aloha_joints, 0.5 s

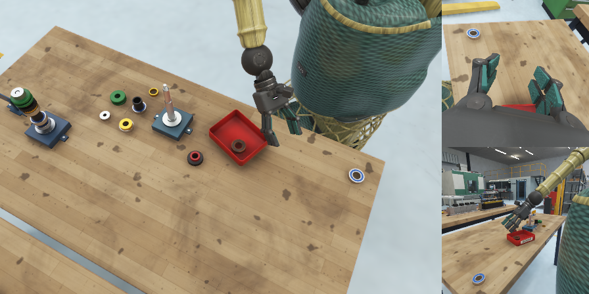R joints 146 10 54 129 51 -11 73, 430 258 145, -9 75 -65, 99 12 0, 69. Torso joints 398. Camera 805 639 966, -20 -44 -87, -92 40 1
[2.551, 0.168, 0.945, 2.248, 0.886, -0.186, 1.276, 0.61, 0.398]

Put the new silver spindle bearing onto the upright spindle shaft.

[2.379, 0.083, 1.275, 2.305, 0.920, 0.272, 1.425, 0.61, 0.397]
